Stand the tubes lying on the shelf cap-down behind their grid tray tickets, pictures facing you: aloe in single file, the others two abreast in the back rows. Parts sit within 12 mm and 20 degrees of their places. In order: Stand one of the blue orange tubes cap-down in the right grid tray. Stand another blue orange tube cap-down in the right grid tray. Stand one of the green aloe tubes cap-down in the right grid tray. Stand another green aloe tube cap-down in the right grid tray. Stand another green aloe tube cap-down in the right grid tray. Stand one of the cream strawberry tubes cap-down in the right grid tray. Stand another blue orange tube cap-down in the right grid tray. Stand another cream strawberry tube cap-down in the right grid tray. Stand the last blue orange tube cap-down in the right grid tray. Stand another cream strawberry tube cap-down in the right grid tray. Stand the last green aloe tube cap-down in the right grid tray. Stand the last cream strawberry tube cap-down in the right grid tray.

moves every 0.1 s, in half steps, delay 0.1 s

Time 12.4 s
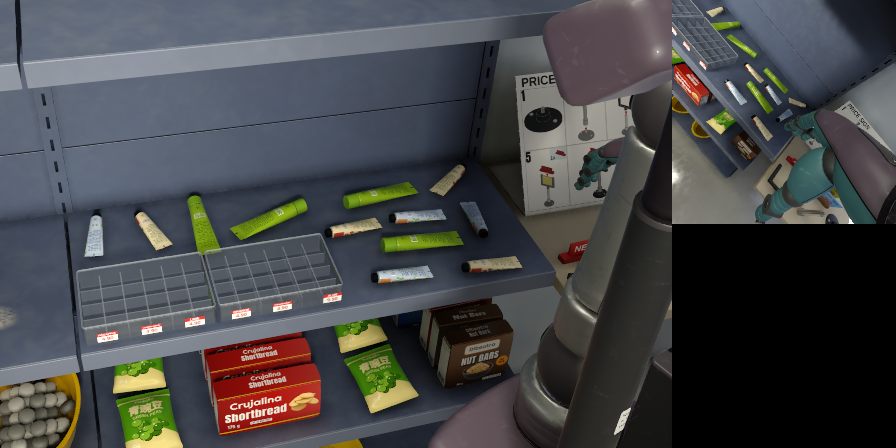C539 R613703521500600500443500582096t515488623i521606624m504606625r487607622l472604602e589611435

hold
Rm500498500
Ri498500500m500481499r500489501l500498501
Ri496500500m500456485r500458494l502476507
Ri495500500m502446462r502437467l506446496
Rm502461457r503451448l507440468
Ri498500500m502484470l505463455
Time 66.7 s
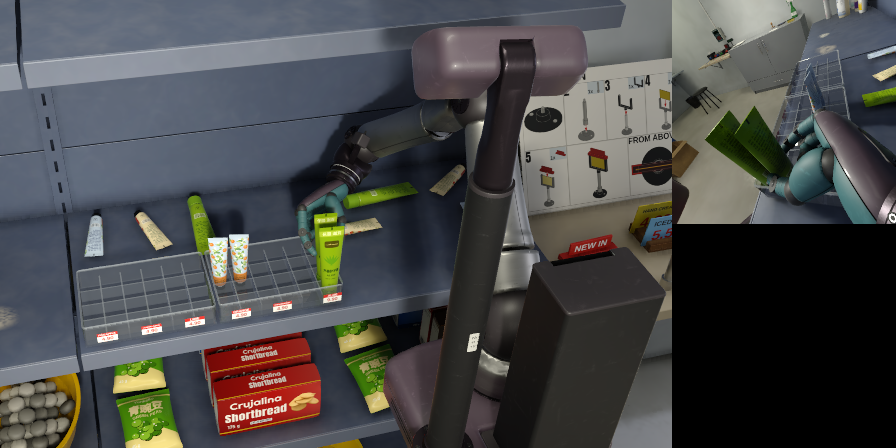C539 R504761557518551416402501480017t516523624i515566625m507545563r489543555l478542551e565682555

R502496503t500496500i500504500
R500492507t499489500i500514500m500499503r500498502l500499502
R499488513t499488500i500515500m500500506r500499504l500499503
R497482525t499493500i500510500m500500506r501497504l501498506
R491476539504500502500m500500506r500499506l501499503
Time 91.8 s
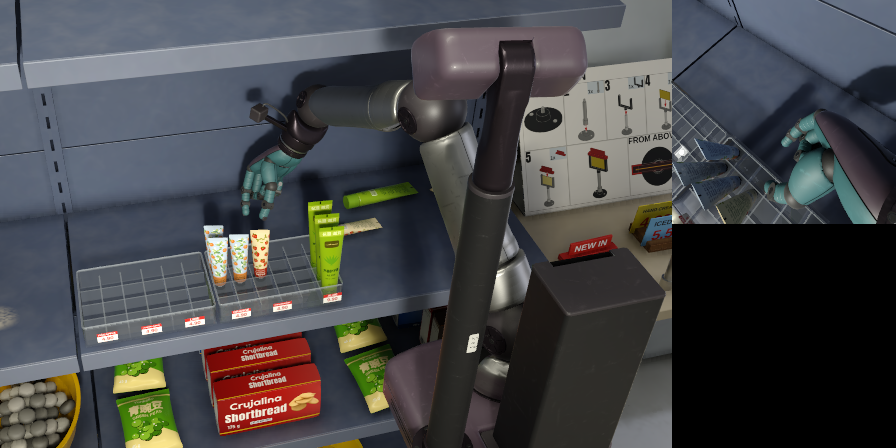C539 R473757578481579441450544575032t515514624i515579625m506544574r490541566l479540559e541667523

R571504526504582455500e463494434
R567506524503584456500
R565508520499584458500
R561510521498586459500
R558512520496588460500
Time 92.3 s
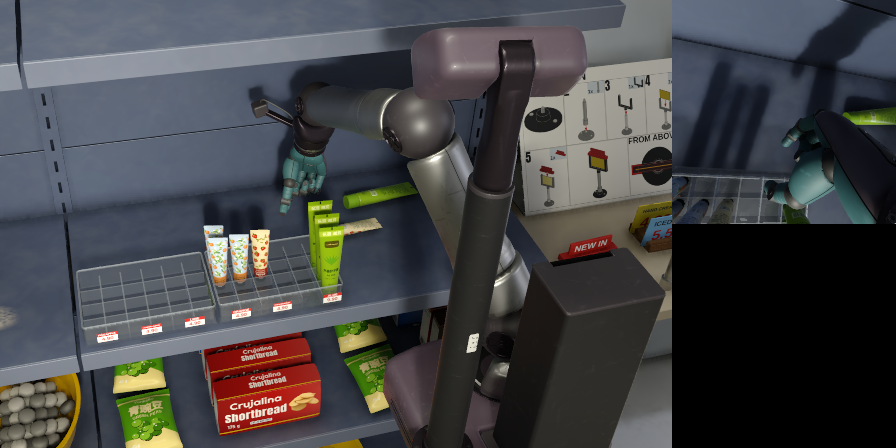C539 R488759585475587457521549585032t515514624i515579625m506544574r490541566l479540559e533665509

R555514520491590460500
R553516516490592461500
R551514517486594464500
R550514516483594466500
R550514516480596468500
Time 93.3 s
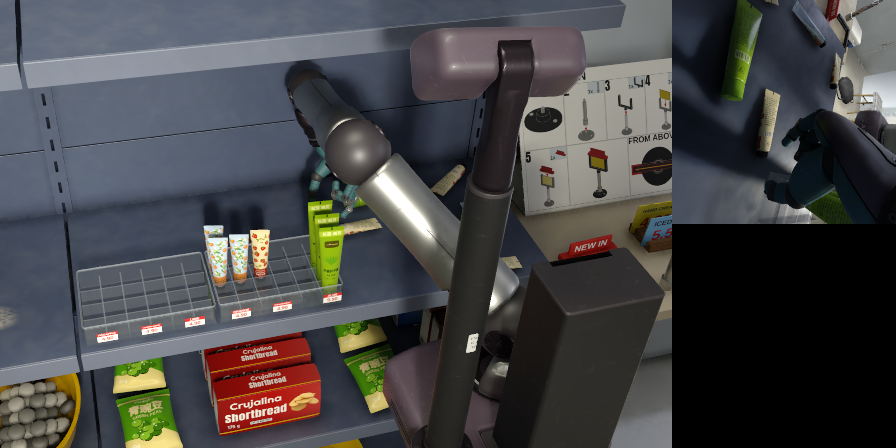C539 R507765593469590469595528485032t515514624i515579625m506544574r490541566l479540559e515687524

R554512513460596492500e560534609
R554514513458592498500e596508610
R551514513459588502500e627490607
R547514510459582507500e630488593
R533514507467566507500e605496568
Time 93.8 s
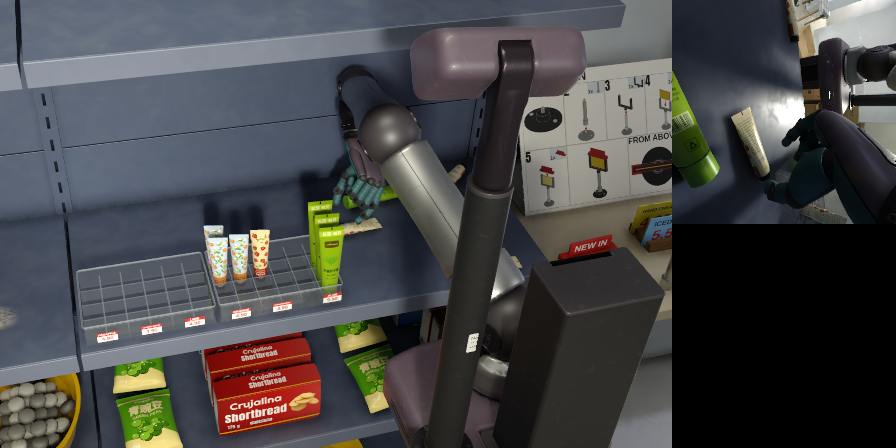C539 R518768596450581471560508420032t515514624i515579625m506544574r490541566l479540559e534692549

R521512503475546506500e571504548
R510510501486524504500
hold
R503502498498504501500
hold
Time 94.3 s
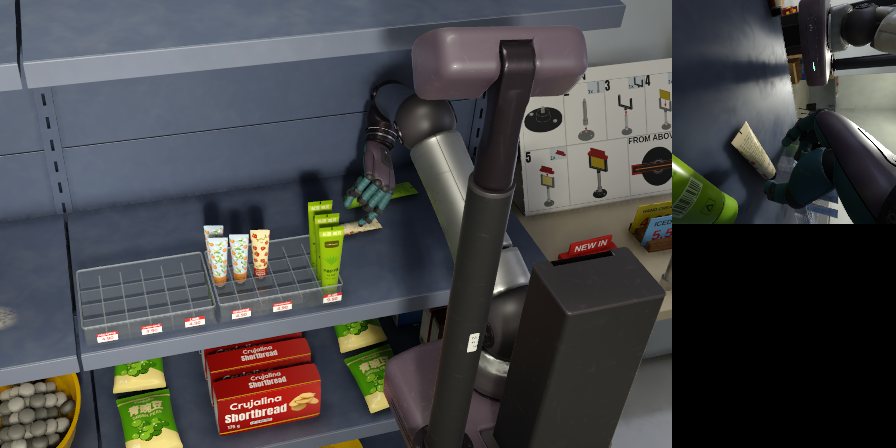C539 R520770597442577473542500409032t515514624i515579625m506544574r490541566l479540559e543692555

hold
R502498499
R502506499t500505500i500495500
R503522498
R503536498t500505500i500495500
R503542498t500504500i500495500
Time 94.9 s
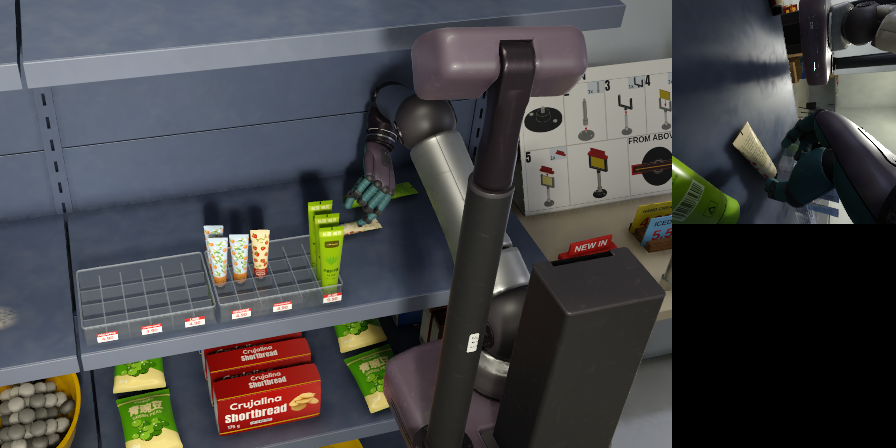C539 R520771597441577473542500409027t515518624i515576626m506544574r490541566l479540559e543692555

R503538498t500504500i500495500
R503528498t500504500i500495500
R502516499t500504500i500495500
R502508499t500504500i500495500
Rt500504500i500494500
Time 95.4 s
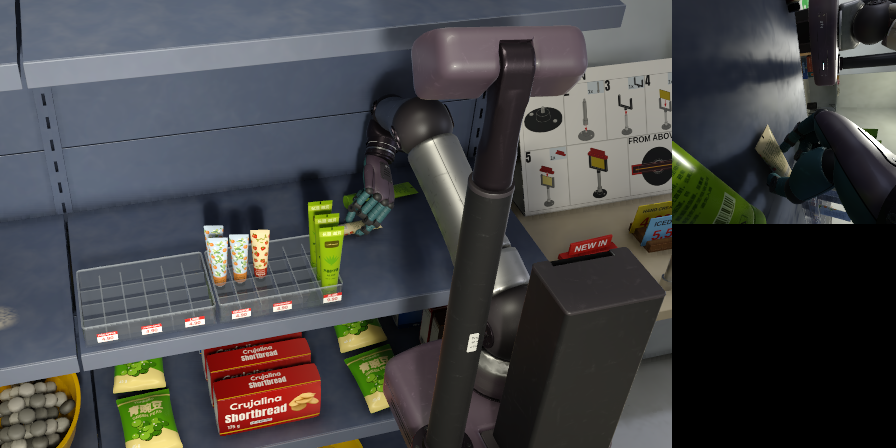C539 R520778596441577473542500409018t516524624i515569626m506544574r490541566l479540559e543696557

Rt500505500i500494500
Rt500502499i500497499
Rt501506498i501494498m500500498r500500499l500500499
R502498499t501511497i502490496m500500497r500500497l500500497
Rt501507499i501494499m500500497
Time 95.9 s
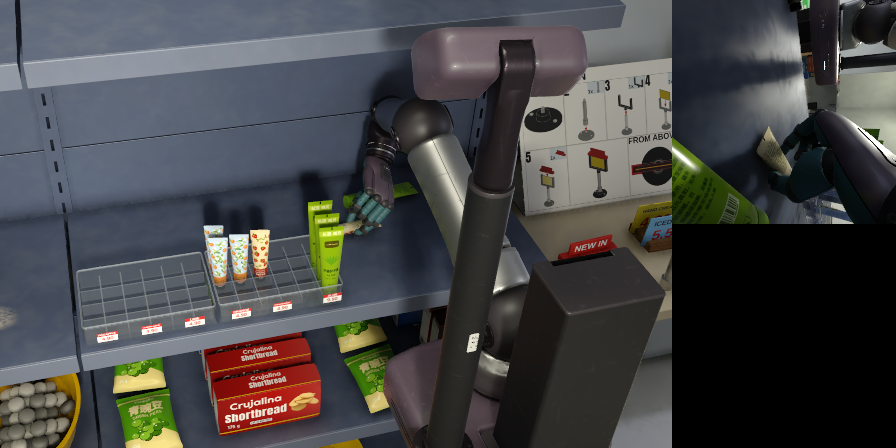C539 R520779597441577473542500409013t515526624i515564625m506544573r490541565l479540559e543696557

R502492499t500505499i500496499m500500497r500500497l501500498
R502484499t500504499m500500497r500500497l500501498
R502474499503496498500m500500497
R501464497512488492500m500500497r500501498l500501498
R497462499526472488500
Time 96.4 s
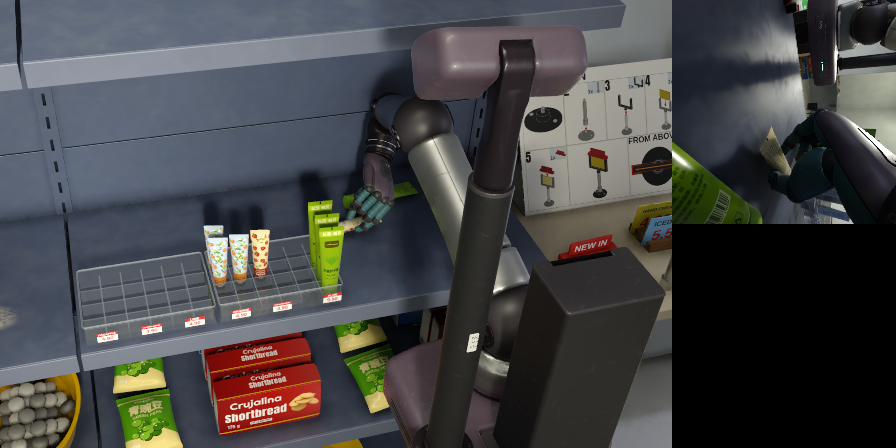C539 R520776597442577473543501409013t515526624i515564625m507544568r490541561l478541555e543695557

R493470500540450484500
R491482501551432484500
R489490502558418487500t500505499
R490492504560412493500t500507499i501494499r500501499
R493490507557408500500i501493498m500500498r500501498l500500499
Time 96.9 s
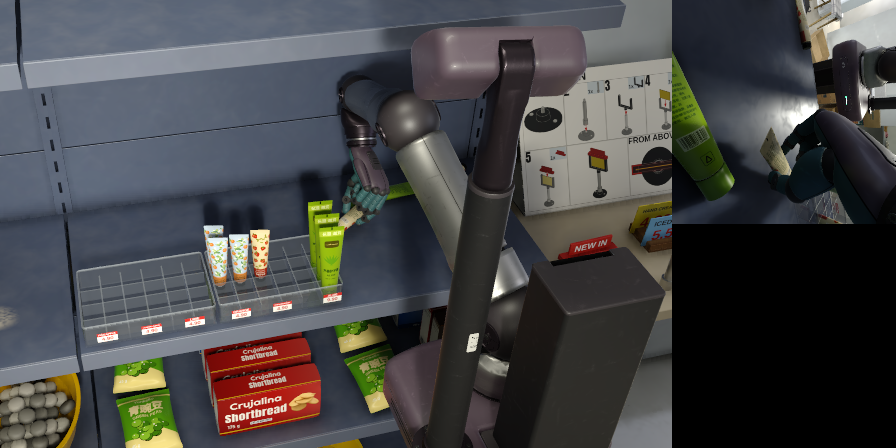C539 R519773597459589480575520436013t515526624i515564625m507544567r490541560l479541554e535686545

R495488508552408507500t500509498i501492498r500501497l500500498
R495486508548408512500t501509498i501490497m500500497l500501498
R494482509544408517500t501511497m500501498
R492480510539406520500r499501499
R491476508536406522500t501511497i502489497l500500499
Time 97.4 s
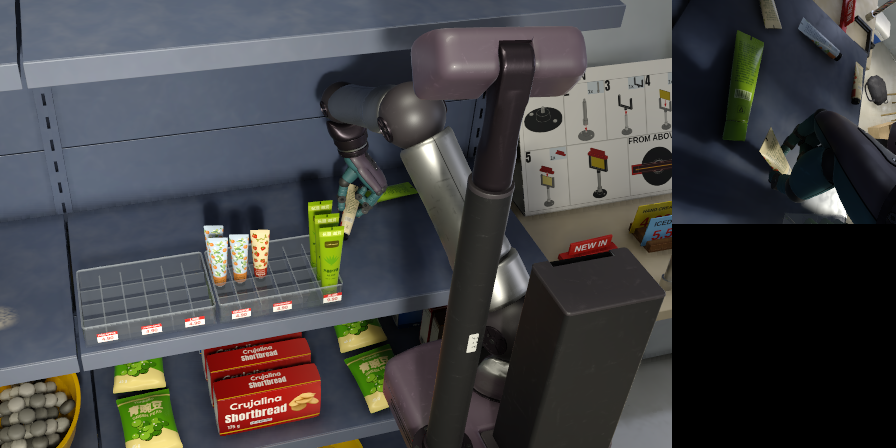C539 R517770600463592488592539511012t515528624i515564625m507545563r490543557l478542552e536670526

R491472508532406525500m500500499
R487468506529406524500
R484466505527406523500
R482466502524408523500
R480468498521412522500t501508498i501490497r500500499
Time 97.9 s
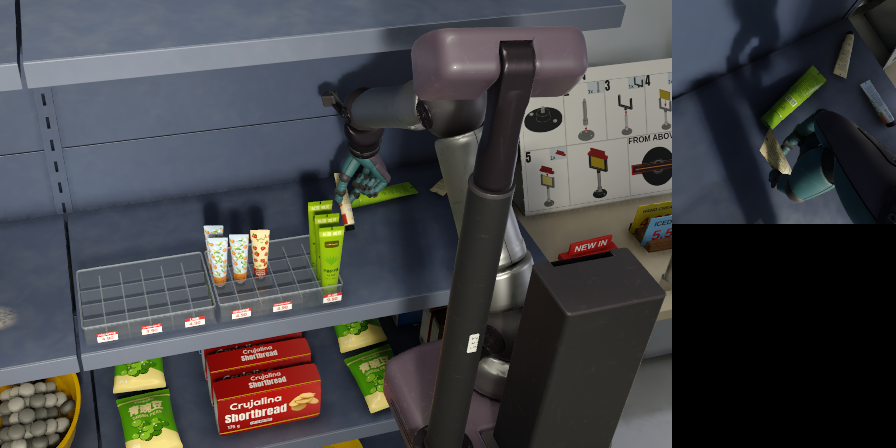C539 R514765601458589480561543567011t515528624i516564625m507545562r489543556l478542551e547662520

R480470494519418523500t501510498i501489497
R476472489517422523500t501509498i501491497
R474474486515426524500t500508498i501492498
R474476481512428523500t500507499i501493499
R472476478512428526500t501504499i501495499m500500502r500500501l501500501
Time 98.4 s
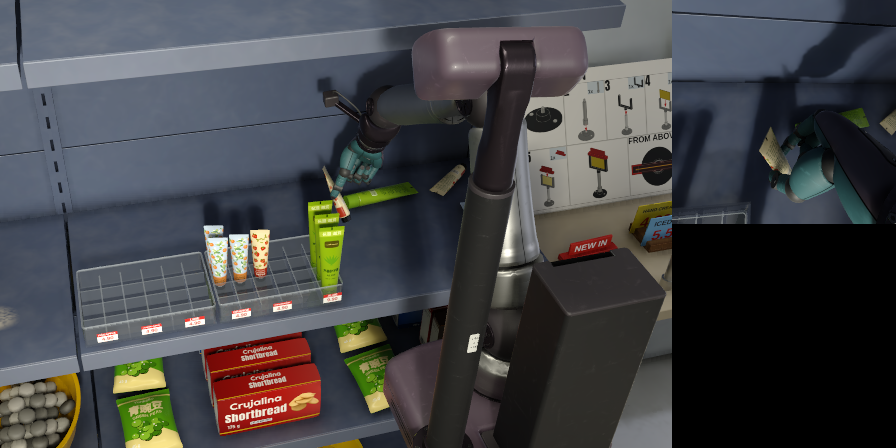C539 R508759598460585466502538592012t515528624i515564625m507545562r490543556l478542551e563659521

R468478473510426527500t501505499i501493498r500499502l501499502
R462480467509422530500t501507499i501492498
R456480457507414533500t501509498i501492498r501500500
R448482445503408538500t501510498i502491498m500500499r500501499l500501499
R444482434496402543500t501511497i502489497r500501498
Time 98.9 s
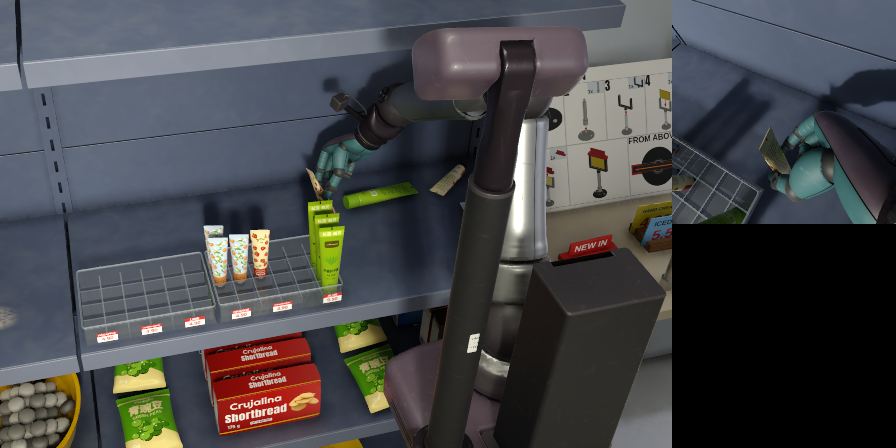C539 R501755592466580451451529582012t515527624i515564625m507545564r490542558l478541552e572660528

R438486421490400544500
R433488410486398545500
R434492400481400541500
R440496394478404536500
R452500402479418527500
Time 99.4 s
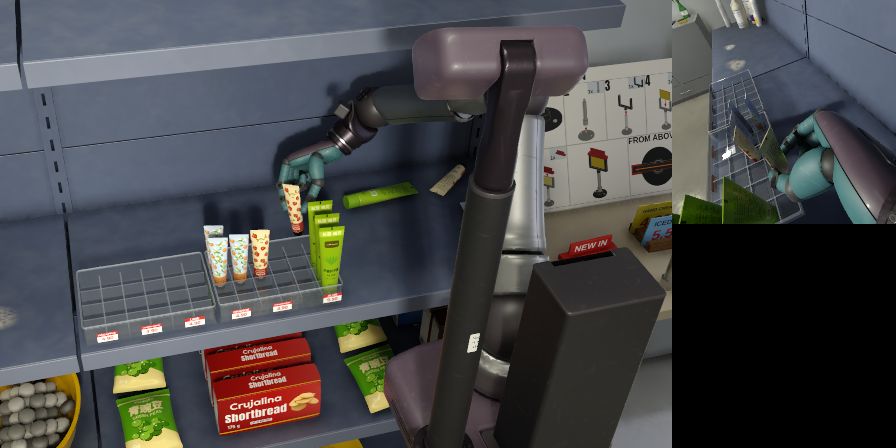C539 R488752572491567426403509520011t515528624i516564625m507545563r490543556l478542551e574676550

R470502422487440520500
R485500450491462513500t500509498
R497500473t500505499i500493498
Rt500504500i500495499m500500501r500499501l501499501
R502500496t501504499m500500502r500499502l501499502
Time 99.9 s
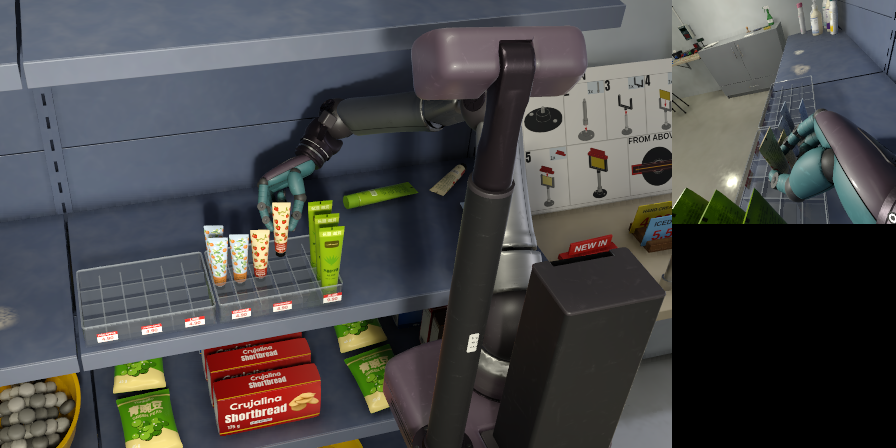C539 R484752561507562421400500492012t515527624i515564625m507545563r490543556l478542551e569683556

Rm500500503r500499502
hold
R502498499
hold
R502504499501500502500
R502516499
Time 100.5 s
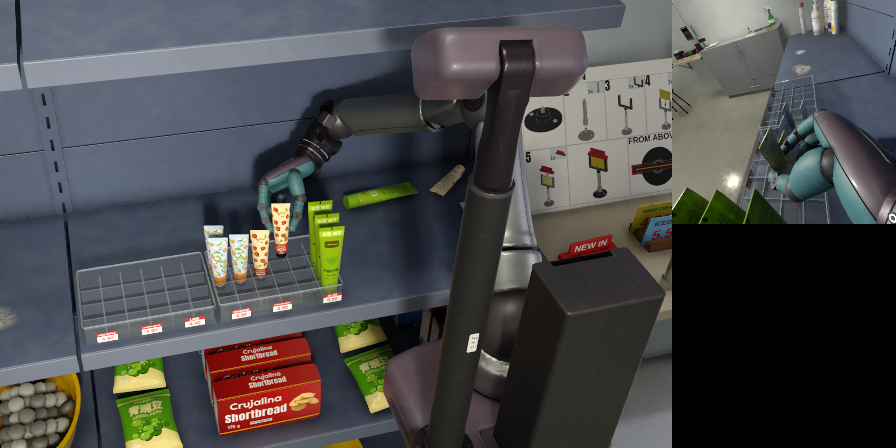C539 R484752561507561421400500491013t515527624i515565626m507545566r490542558l479541553e569683556

R502528499
R503538498
R503542498
R503546501501502502500
R503542501
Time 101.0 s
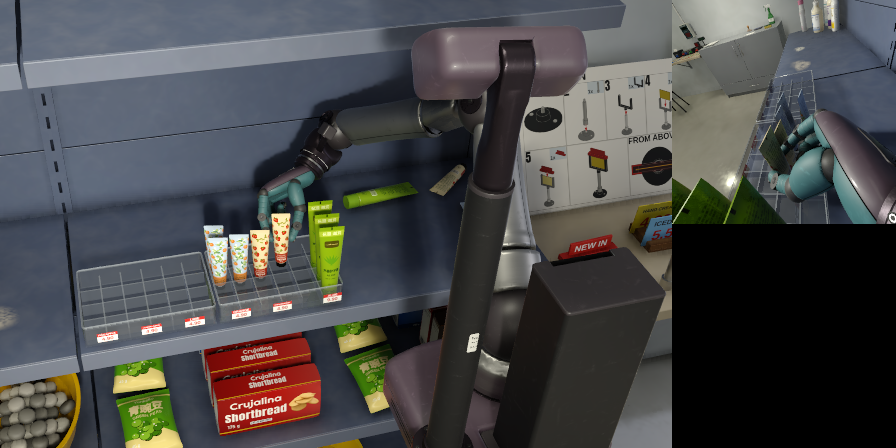C539 R484759561506562422400500491013t515527624i515565626m507545566r490542558l479541553e569686558

R504536502
R504524502
hold
hold
hold
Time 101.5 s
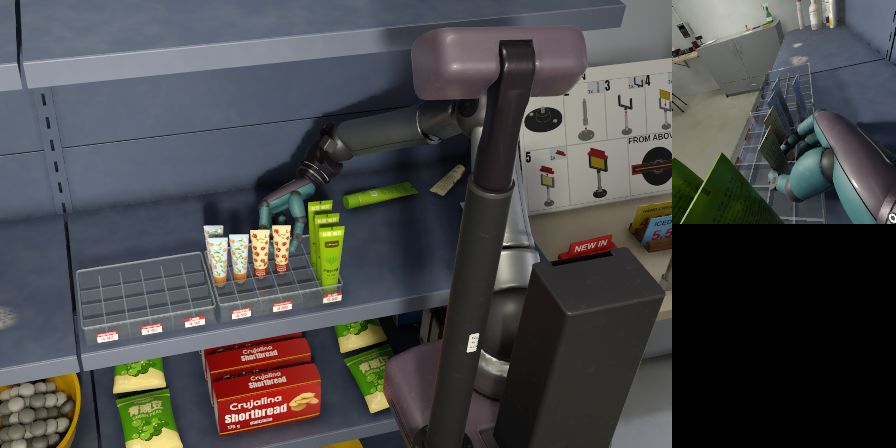C539 R484765562505562422400499492013t515527624i515565626m507545566r490542558l479541553e568689561

Rt499505499r500500501l500500501
hold
Rt500504500i501496499
R503500498t500501500i500498500r500500499
Rt501499500i500501500l500500499
R503500501t501497500i500503500
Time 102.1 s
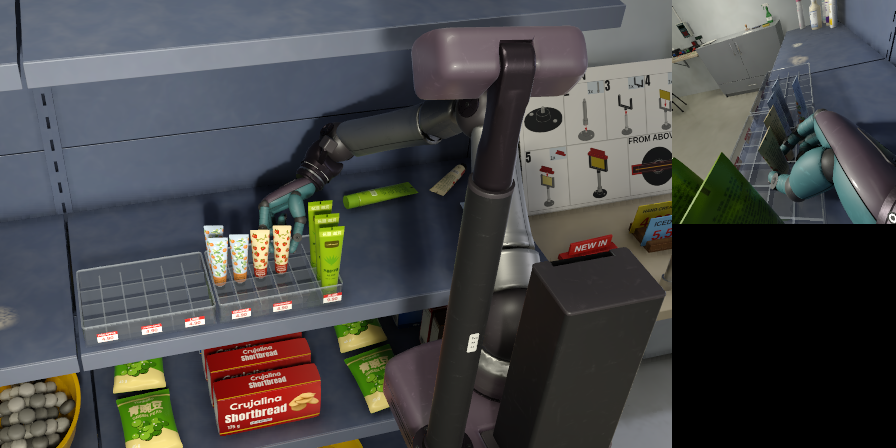C539 R484765562505562422400499492014t515526625i515565626m507545566r490542559l478541554e568689561

R504496502t500495500i500505500
R502492506t500487500i500515500m500500502r500499503l500500502
R500486512t500491500i500512500r500498503
R499476524t500494500m499500505r500498504l501498503
R502470537502502499500m499499505r500499503l501498503
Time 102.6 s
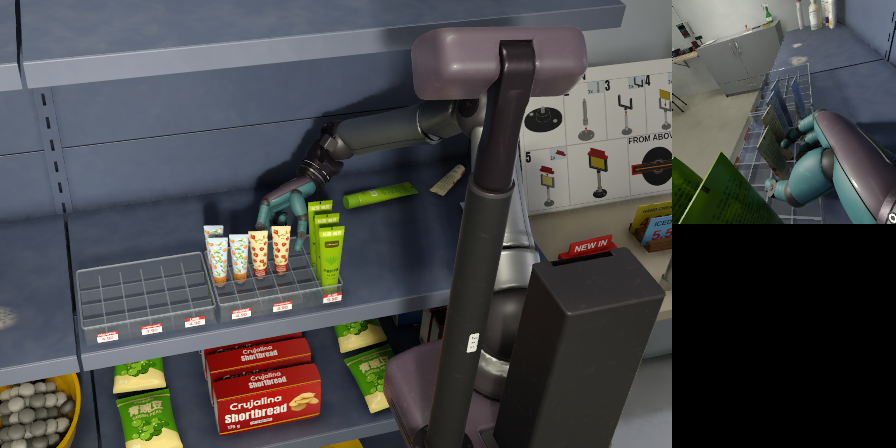C539 R484764563505562422400499492031t516515625i515578626m507545568r490541561l478541555e568689561

R513466546506522494500i500500499m500499505l501499504
R526466552516544488500r500500502
R551470558524568478500r500500502
R572474561530584469500l500500501
R593480564533592458500r500501501
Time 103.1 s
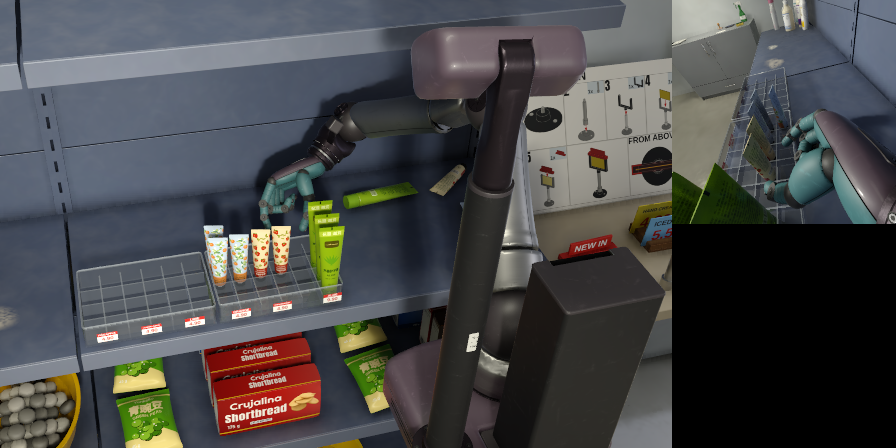C539 R488758574492569428402507517033t515514625i515580625m507544574r490540565l479539559e575677551

R607486567533592451500
R615490569531588445500
R621496568529584441500
R622498562524578440500
R621500556521574439500
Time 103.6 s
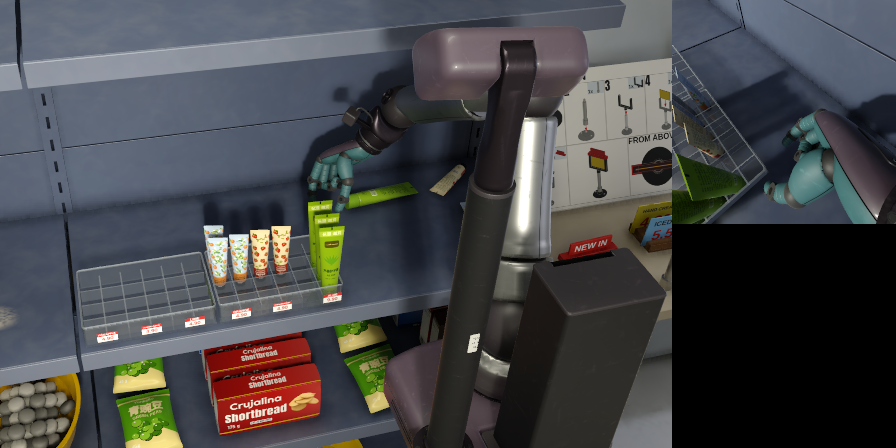C539 R507757587482586452433525570033t515514625i515580625m507544574r490540566l479539560e575661529

R620502551517570442500
R620506547516568443500
R621510541513568442500
R623512538509572440500
R627514536505576437500
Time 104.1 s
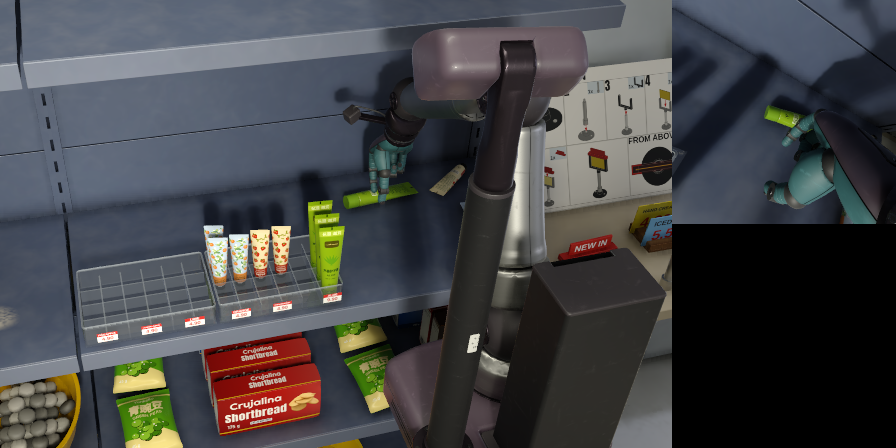C539 R535759599500595468494532595033t515514625i515580625m507544574r490540566l479539560e565657517

R631516535502582437500
R632520532499588439500
R628522530496592438500
R623524526491596442500
R618528525486596445500
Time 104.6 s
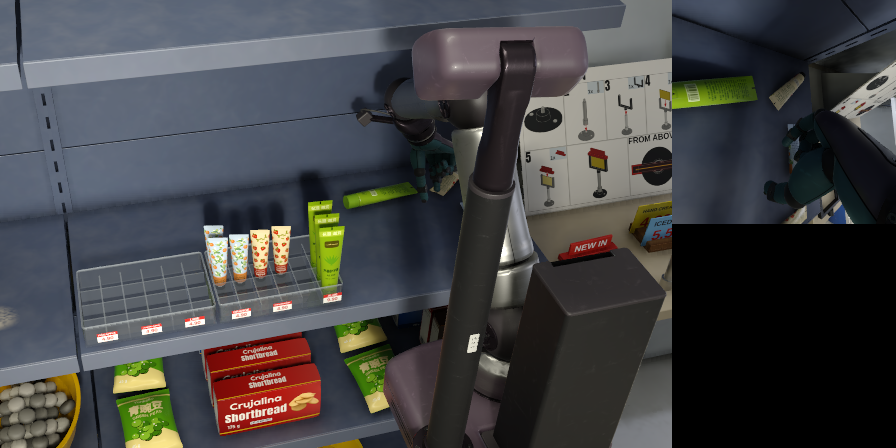C539 R559762605517591463554523581033t515514625i515580625m507544574r490540566l479539560e554662525

R606532521482596450500
R589534517480588458500
R564532511481570470500
R539526506484550479500
R520518502489528490500
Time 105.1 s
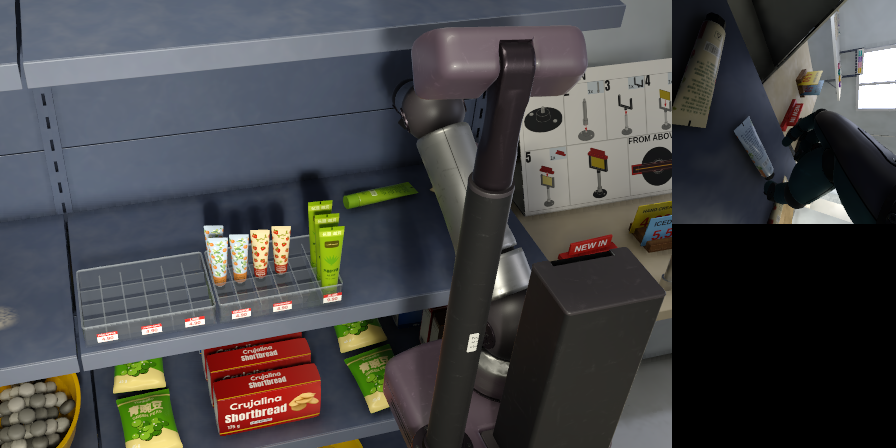C539 R580768609515580442596503529033t515514625i515580625m507544574r490540566l479539560e545683549

hold
hold
hold
hold
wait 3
R499500498
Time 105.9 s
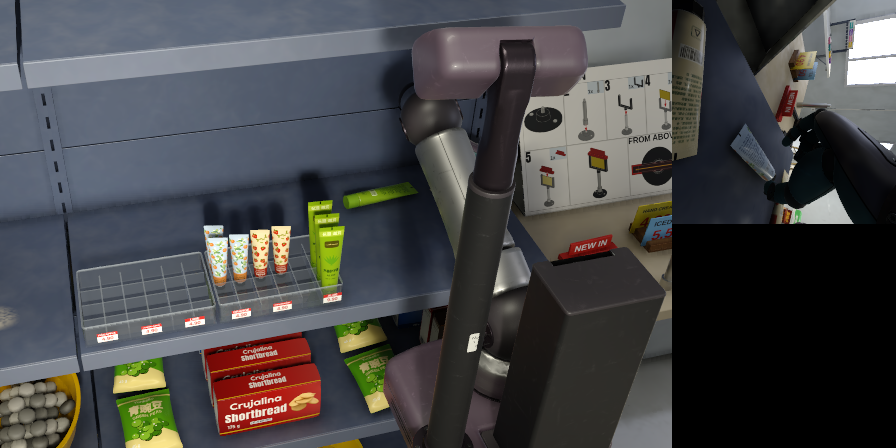C539 R582770609511577437598500517033t515514625i515580625m507544574r490540566l479539560e545690555

hold
hold
R502514499t500505500i500496501
R502528499
R503540501t500505500i500495500
R502542499t500504500i500494500
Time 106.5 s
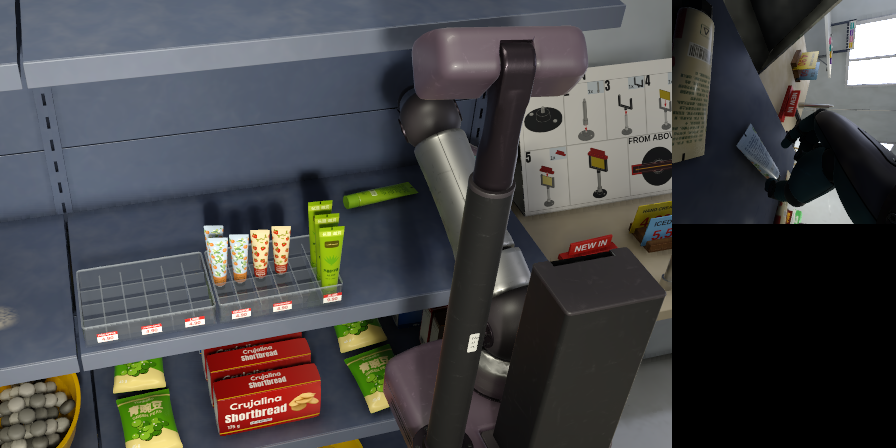C539 R581774609511577437598500518026t516518625i515575626m507544574r490540566l479539560e545692556

R502534499t500504500i500494500
R502524499t499504500i500495500
Rt499505500i500494500
Rt500505500i500494500
R502500499t500505500i500494500
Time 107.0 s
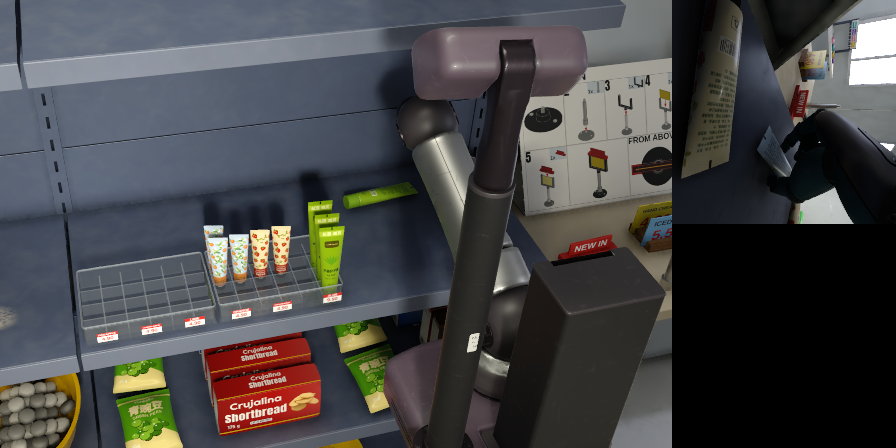C539 R582779609511577437598500517016t515524625i515568626m507544574r490540566l479539560e544694557

Rt500506500i500494500
Rt500504499i500495499
Rt501508497i501491497m500500498r500500498l500501498
Rt501512496i502488495m500500497r500500497l501500497
R502498496i502489496m500500497l501500497
R502490496t501513497i502489497m500500497r500500497l501500497
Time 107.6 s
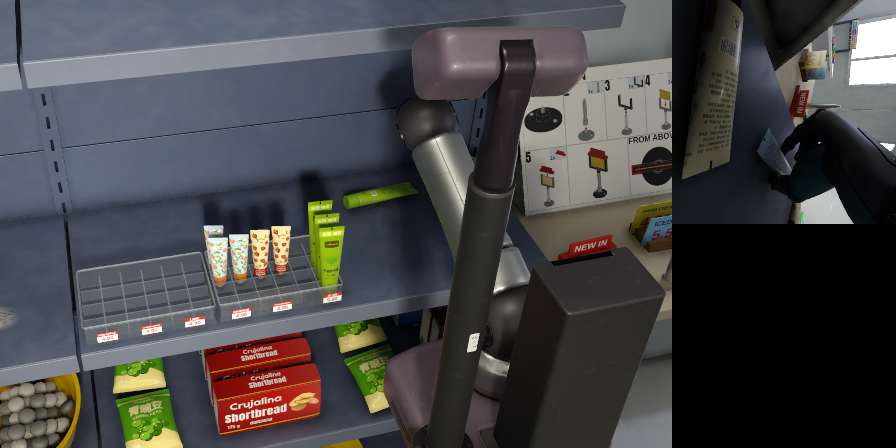C539 R582779609511577437598500517012t515527624i515563625m507544572r490540563l479539557e544694557

R501478497m500500497r500500497
R493462497505490504500m500500497r500500497l500500498
R481452493511478510500m500500497r500500497l500500498
R450448484521454522500
R418452476528432532500m500500497r500501497l500501498
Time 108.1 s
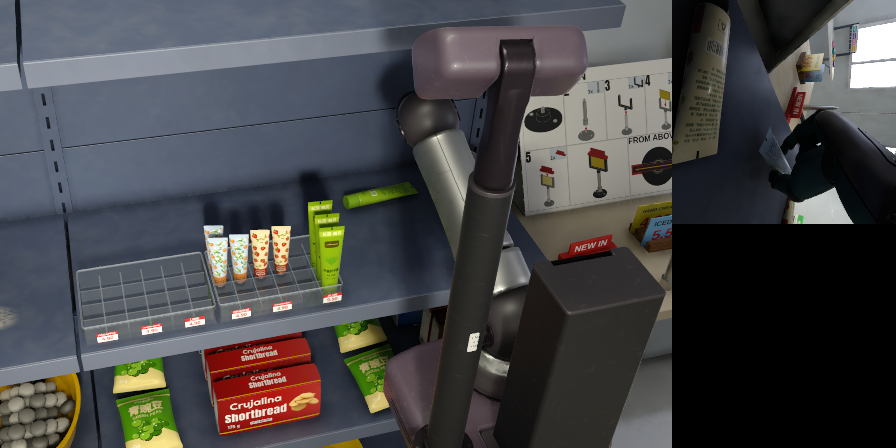C539 R581774609512578439598502522011t515528624i516564625m507544567r491540560l479539554e544689554

R387458472531414542500
R372462470530408547500m500500497
R363466471527406554500m500501498r499501499l500501499
R360468470524410556500
R360468470520414558500
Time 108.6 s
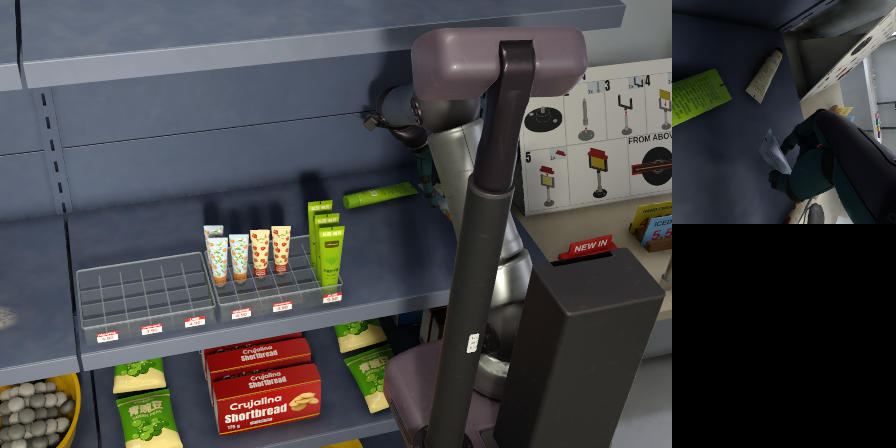C539 R559766605515592464568517571011t515528624i516564625m507544563r490541557l479541552e548666528

R361468468516418559500r500502499l500501499
R365468467511422559500
R370470467508426557500
R377472467504432554500
R382474464501436549500
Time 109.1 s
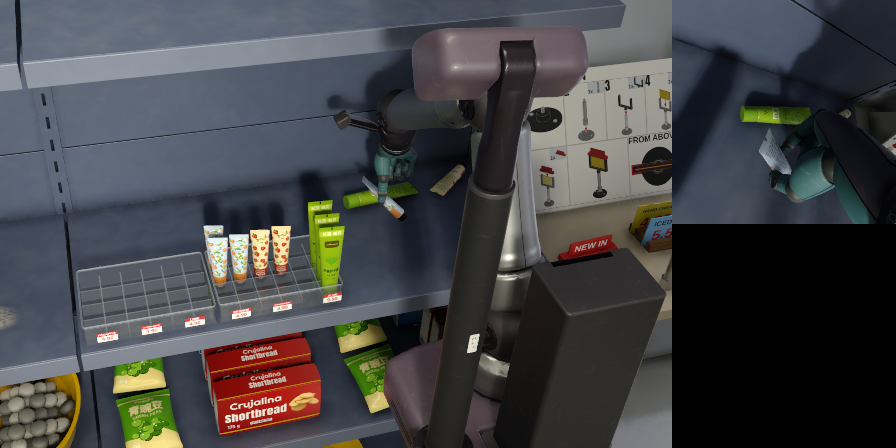C539 R527760598491597477502524597012t515528624i516564625m507545563r490543556l478542551e564656515

R385476461498436549500
R383476458495434548500
R378478454489428550500
R373478450484424550500
R369480446479418549500
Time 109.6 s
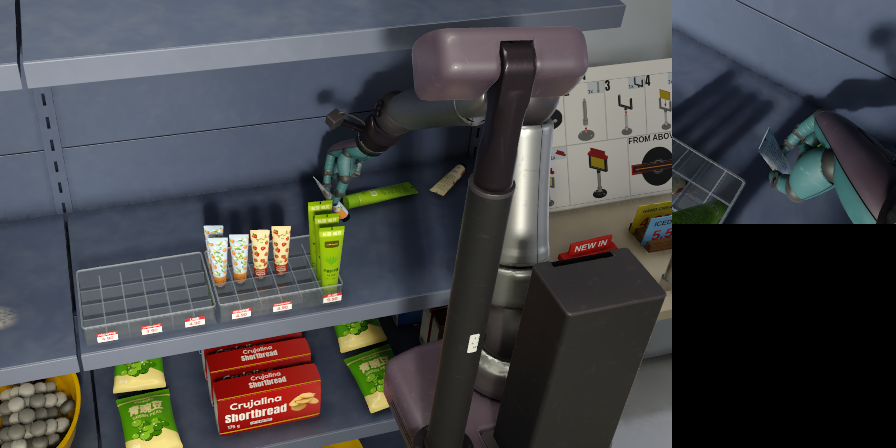C539 R502756589474590465451519585012t515528624i516564625m507545563r490543556l478542551e574659525

R366480443475414547500
R368484437471408544500
R369488432468404539500
R380494427467404533500
R396500426468408525500
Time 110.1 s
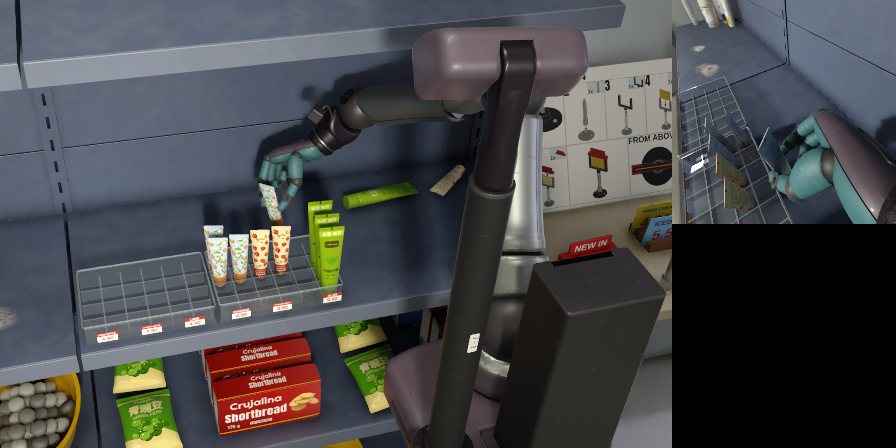C539 R477752577479575438410510542012t515528624i516564625m507545563r490543556l478542551e573673547

R429504434476426518500
R460504448483448511500
R484502467490472506500
hold
R501498494
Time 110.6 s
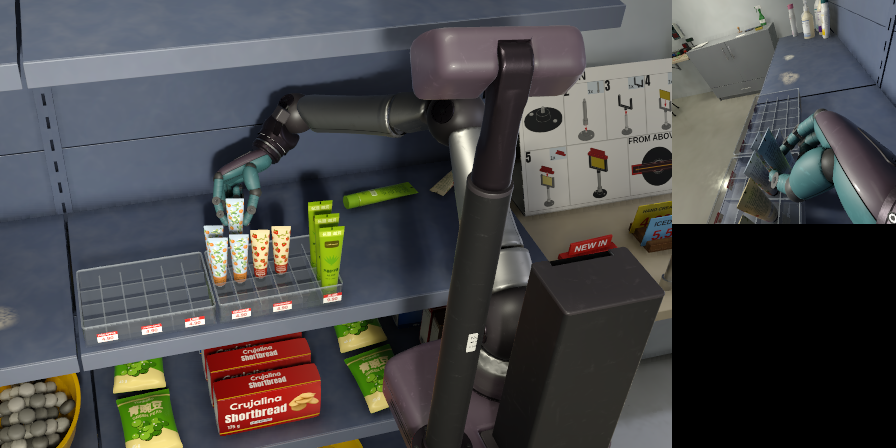C539 R463752564506563422400501493012t515528624i516564625m507545563r490543556l478542551e557693561

hold
hold
hold
R504510500497504499500
R506522501493506500500
R505532504492504498500
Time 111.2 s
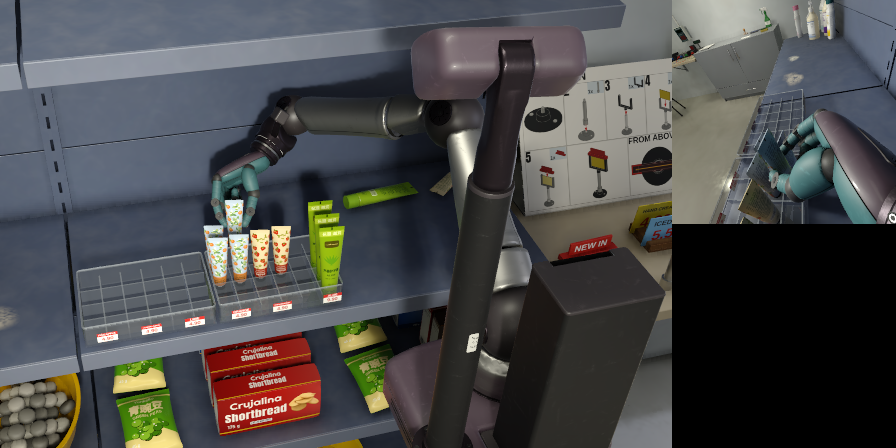C539 R463753564506561421400500492012t515528624i516564625m507545563r490543556l478542551e556694562

R502538503
R501542502497502499500
R502544499t502511498
R503540498
R503532498
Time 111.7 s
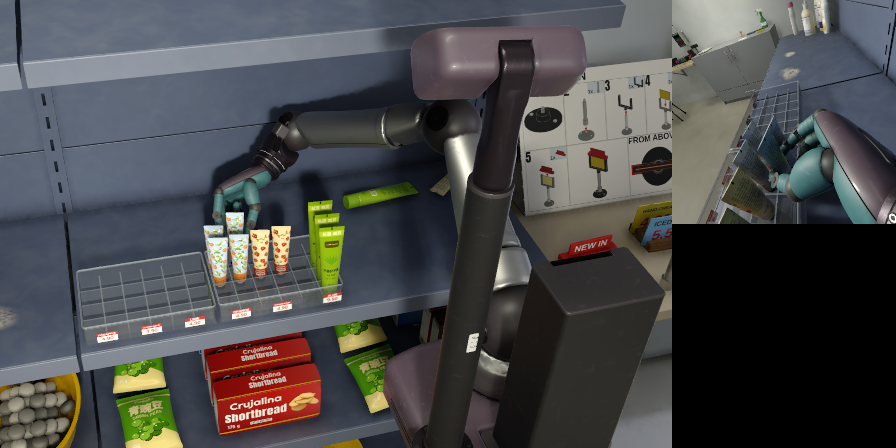C539 R463762564505558419400500494012t515528624i516564625m507545563r490543556l478542551e556700565

hold
hold
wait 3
R502498499
Rt501506499i501494499
R502500499t499500500i500499500
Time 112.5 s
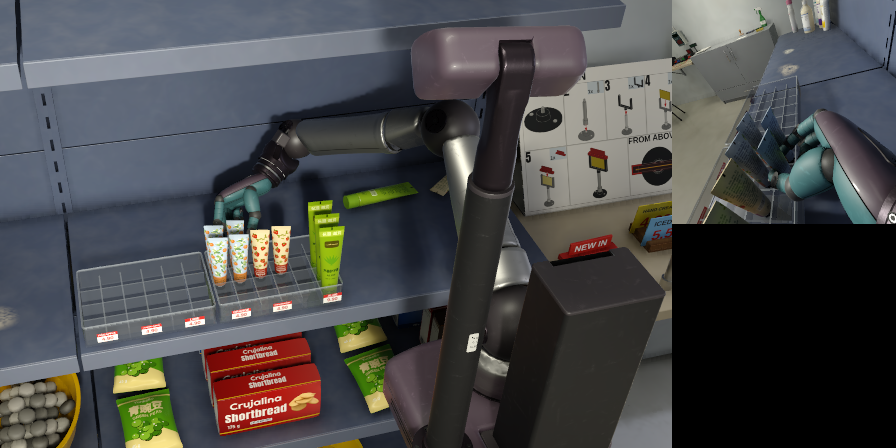C539 R463765564505559419400500494012t516528625i516564625m507545563r490543556l478542551e556701565

Rt500498500i500502500
R503498501t500496500i500504500
R502494503t500490500i500511500m500499503r500499502l500499501
R504490510t500488500i500514500m500499506r500496504l501497503
R502482518t500492500i500510500m500500506r500499505l500499504
